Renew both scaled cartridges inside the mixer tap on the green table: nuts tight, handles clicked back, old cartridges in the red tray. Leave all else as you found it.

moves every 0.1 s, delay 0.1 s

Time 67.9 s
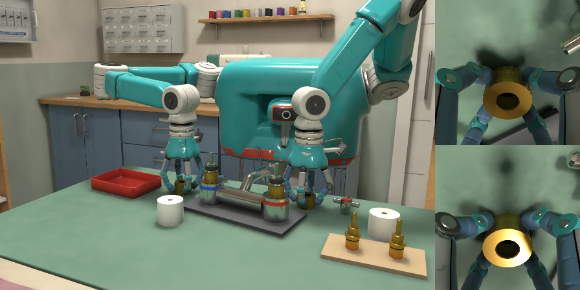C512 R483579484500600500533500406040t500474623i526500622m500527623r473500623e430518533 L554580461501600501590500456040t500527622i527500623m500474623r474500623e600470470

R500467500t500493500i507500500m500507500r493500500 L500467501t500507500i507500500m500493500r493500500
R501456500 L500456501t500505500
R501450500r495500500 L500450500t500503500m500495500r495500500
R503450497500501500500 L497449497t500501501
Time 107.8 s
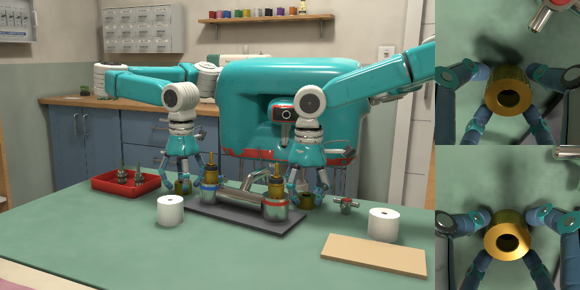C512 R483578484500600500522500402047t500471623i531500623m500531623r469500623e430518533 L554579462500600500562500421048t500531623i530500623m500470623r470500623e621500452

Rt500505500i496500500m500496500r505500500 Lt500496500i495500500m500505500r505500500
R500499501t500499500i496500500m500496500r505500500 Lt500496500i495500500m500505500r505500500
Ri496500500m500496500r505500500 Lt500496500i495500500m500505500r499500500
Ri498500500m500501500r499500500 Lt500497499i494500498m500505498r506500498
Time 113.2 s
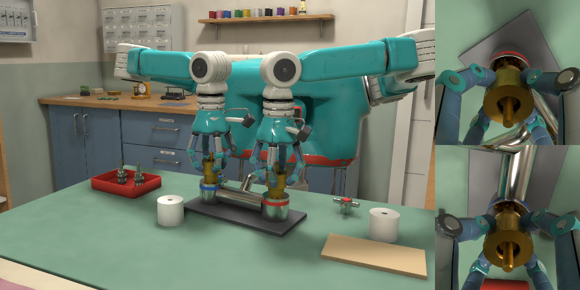C512 R501560462501600500402501479034t500477622i524500622m500525622r476500622e450506514 L534562440500600500452500412034t500525622i523500622m500477622r476500622e605502454

R500500500500556501500i471502484m501471484r530502483 L500500501500556500500m499529483
R499500500500556500500i471502484m501471484r530502483 L499500501500556499500m499529484
R499500501500556500500i471502484m501470484r530502483 L499500501500556499500m499529484
R499500501501556500500i471502484m501471484r530502483 L499500501500556499500m499529483
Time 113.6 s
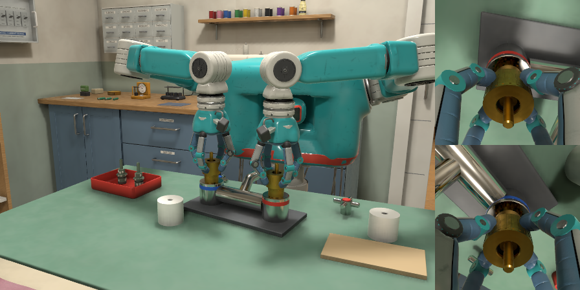C512 R501560462501600500419501559034t500477622i524500622m500525622r476500622e451504515 L534562440500600500403500478034t500525622i524500623m500477622r476500622e605503453

R499500501501556500500i471502484m501471484r530502483 L500500502500555499500m499529483
R499500501500556501500i471502484m501471484r530502483 L500500502501555500500m499529483
R500500501500556501500i471502484m501471484r530502483 L500500502501556500500m499529483
R500499501501556500500i471502484m501471484r530502483 L500500502500556499500m499529483
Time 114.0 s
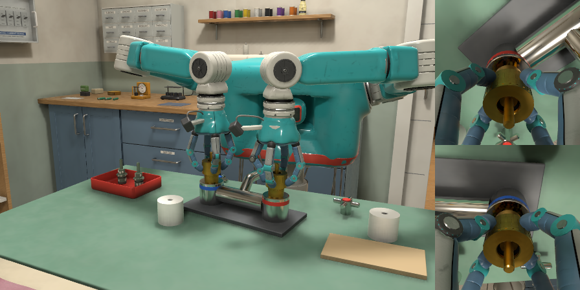C512 R501560462500600499490501599034t500477622i524500622m500525622r476500622e451501515 L534562440500600500418499557034t500525622i524500623m500477622r476500622e605506452

R500499501501555500500i471503484m501470484r530502483 L500500502500556499500m499529483
R500499501500555501500i471503484m501471484r530503483 L500500502500556500500m499529483
R500499502500556501500i471503484m501470484r530503483 L500499502500556500500m499529483
R500499501500556500500i471503484m501470484r530503483e503491501 L501499502500555499500m499529483
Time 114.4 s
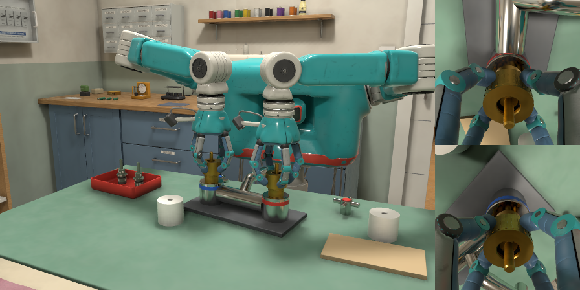C512 R501560462500600500567500574034t500477622i524500622m500525622r476500622e452499515 L533562440500600500488500599034t500525622i524500623m500477622r476500622e605508452

R500499501500556500500i471503484m501471484r530503483 L501499502500556499500m499529483
R500499501500554500500i471503484m501470484r530503483 L501499502500555499500m499529483
R500499501500551500500i471503484m501470483r530503483 L501499502500551499500m498530483
R500499501500543500500i471503484m501470483r530503483 L501499502500543500500m498530483
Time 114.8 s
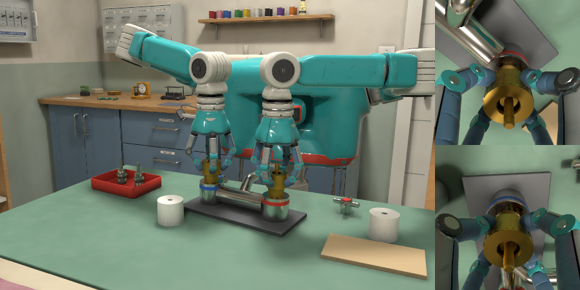C512 R500560462500600500600500502034t500477622i524500622m500525622r476500622e453495516 L533562440500600500564500576034t500525622i523500623m500477622r476500622e605510452

R500499501500526500500i471503484m501470483r530503483 L501499501500526500500m498530483
Ri471503484m501470483r530503483 Lm498530483
Ri471503484m501470483r530503483 Lm498529483
R500499501500500500500i471503484m501470483r530503483 L501499501500500500500m498529483
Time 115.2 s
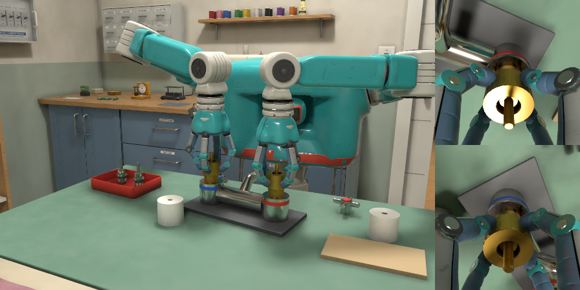C512 R500560462500600500595500470034t500477622i524500622m500525622r476500622e454493516 L533562440500600500585500552034t500525622i523500623m500477622r476500622e605510452

Ri471503484m501470483r530503483 Lm498530483
Rt500517492i477502489m501477489r523502489 Lt500484493i476500488m499523488r524500488
R500499501500501500500t500506498i492501497m500491497r509501497 L501500501500501500500t500495498i491500497m499508497r509500497
Rt500499500i501500500m500501500r499500500 L501499501t500501500i501500500m500499500r499500500
R501499501500494500500t500498500i502500500m500502500r498500500 L501498501500493500500t500502500i502500500m500498500r498500500
R501499501500483500500t500497500i503500500m500503500r497500500 L501497501500482500500t500503500i503500500m500498500r497500500
R501498501500466500500t500496500i503500500m500503500r497500500 L501497501500466500500t500504500i503500500m500497500r497500500
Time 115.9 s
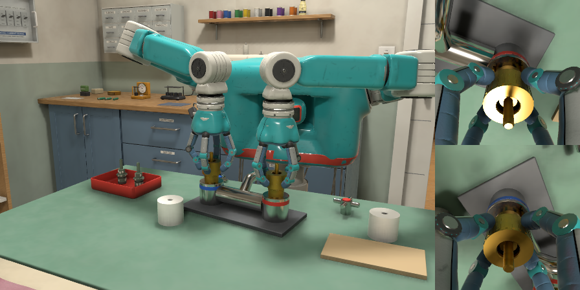C512 R500560462500600500596500473039t500475623i526500623m500527623r474500623e454494516 L533562440500600500583500555039t500526622i526500623m500474623r473500623e605510452

R501498501500452500500t500493500i507500500m500507500r493500500 L501497501500452500500t500507501i509500500m500492500r493500500e500494500
R501498501500446499500t500494500m500505500 L501498500499446500500t500505501i507500500m500492500r494500500
R500499500500444499500t500495500m500504500r495500500 L500498500499445500500m500495500
R500499500500445500500 L500499501500445501500t500501500
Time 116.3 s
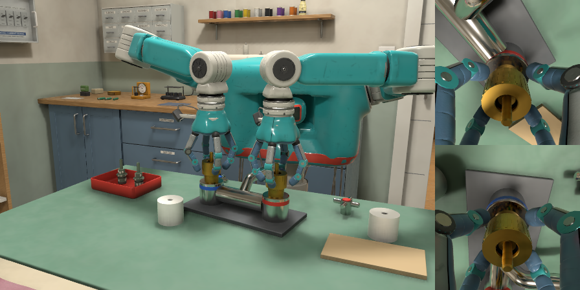C512 R501560462500600500593500536051t500468623i532500623m500532623r468500623e453496515 L534561440501600500533500594052t500533623i532500623m500468623r468500623e605508452

R501498501499445500500 L500499501500444501500
R501498501500444500500 L501498501500445500500
R500499501500444500500 L500498501499445500500
R500499501500445499500 L500499501499444501500
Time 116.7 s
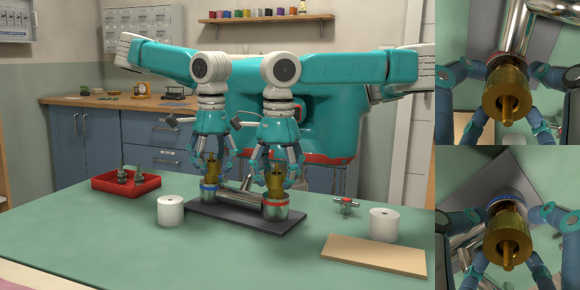C512 R501560462500600500536500593055t500466623i534500623m500534623r466500623e452500515 L534561440500600501453500588055t500534623i534500623m500466623r466500623e605507452

R500499501500444499500e499504500 L500499501500444501500e500493501
R501498501499444500500 L500498501500444501500
R501498501499445500500 L501498501500444500500
R500498501500445500500 L501498501500445500500
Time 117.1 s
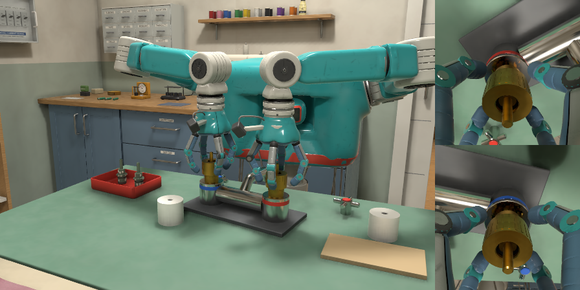C512 R501560462500600500454500589055t500466623i534500623m500534623r466500623e451502515 L534561440500600500403500523055t500534623i534500623m500466623r466500623e605505453

R500499501500445500500 L500498500500445500500
R500499501500444499500 L500498500499445500500
R501499500500444499500 L500499501499445500500
R501499500500444500500 L500499502500444501500
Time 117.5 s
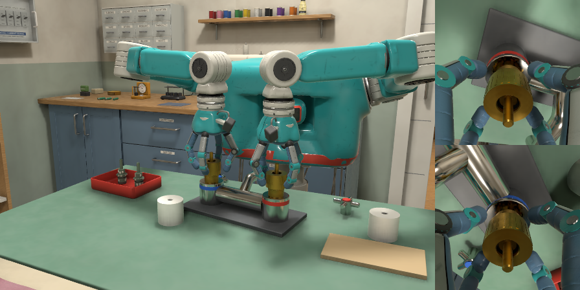C512 R501560462500600500403500526055t500466623i534500623m500534623r466500623e451505514 L534561440500600500417501444055t500534623i534500623m500466623r466500623e605503453

R501499501500444500500 L500499501500444501500
R500498501500445500500e500501500 L501498501500445500500
R500498501500444500500 L500498501500444500500e498491503
R500498501500445500500 L500499501500444500500
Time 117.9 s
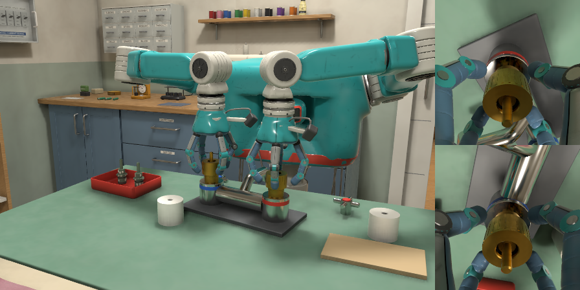C512 R501560462500600500416500445055t500466623i534500623m500534623r466500623e451507514 L534561440500600500486500401055t500534623i534500623m500466623r466500623e605501454

R501499501500445499500 L500498501499445500500
R500500501500444499500 L500499501500445500500
R500498500499445500500 L500498501500445501500
R501498501499448500500 L501499501500448500500
